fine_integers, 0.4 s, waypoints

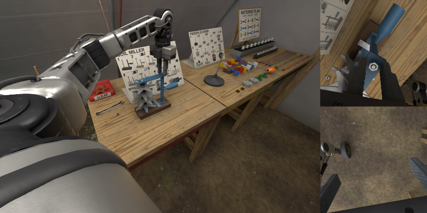R 160 -553 1091, 0 0 -100, 0 -100 0, 110. L 511 417 1023, 0 0 -100, 7 -100 0, 22. Base. Head 42 43. Camera 101 56 1299, 54 50 -68, 68 -74 0
16019,-55328,109060,31414,5,-4,11000,51139,41731,102282,-31375,-1076,39,2218,0,0,0,7418,7476

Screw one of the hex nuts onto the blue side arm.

16017,-55326,109066,31414,5,-2,11000,51156,41732,102303,-27534,-15119,37,2218,-3,1,2,7402,7476
